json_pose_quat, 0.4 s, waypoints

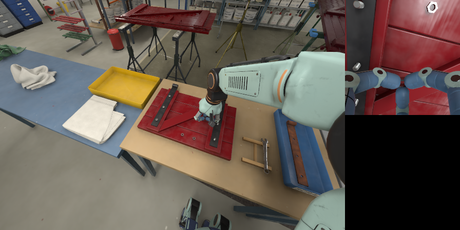R 413 261 81, 8 3 -100, 16 99 5, 8, tips 0 -12 132, 10 6 132, -10 6 132. Base. Camera 40 244 582, 52 27 -81, 46 -89 0
{"arm": {"position": [0.413, 0.261, 0.081], "rotation": [0.037, 0.080, 0.996, 0.021], "gripper": 0.008, "thumb": [0.000, -0.012, 0.132], "index": [0.010, 0.006, 0.132], "middle": [-0.010, 0.006, 0.132]}, "base": [0.000, 0.000, 0.000]}

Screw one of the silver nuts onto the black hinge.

{"arm": {"position": [0.461, 0.235, 0.089], "rotation": [0.092, -0.307, 0.947, 0.014], "gripper": 0.000, "thumb": [0.000, -0.005, 0.128], "index": [0.001, 0.000, 0.124], "middle": [0.000, 0.000, 0.125]}}
